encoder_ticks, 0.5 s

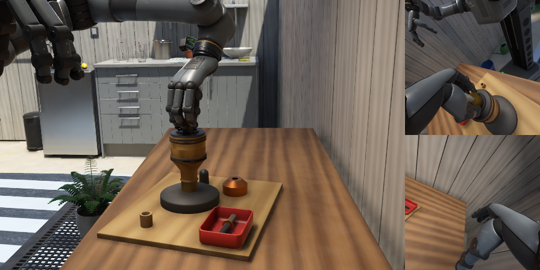R joints 100 50 -55 97 -104 99 -114, 504 10 352, 0 0 -100, 100 0 0, 96, tips 17 -13 122, 29 106 123, 6 107 125, -18 107 121. L joints 106 102 -108 89 146 -88 -94, 462 439 198, 1 0 -100, 10 100 0, 27, tips 16 -25 123, 25 -68 125, 6 -68 124, -14 -62 121. Torso joints 641. Base. Camera 914 -341 398, -45 85 -25, 89 46 -2
3185,2618,1418,3154,862,3169,747,96,17,-13,122,29,106,123,6,107,125,-18,107,121,3254,3207,818,3066,3706,1046,981,27,16,-25,123,25,-68,125,6,-68,124,-14,-62,121,641,0,0,2048

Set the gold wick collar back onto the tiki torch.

3186,2617,1418,3151,863,3170,745,96,17,-13,122,29,106,124,6,107,125,-18,107,121,3214,3033,847,2993,3596,780,484,12,18,-47,116,24,-56,121,6,-61,122,-14,-62,121,639,0,0,2048
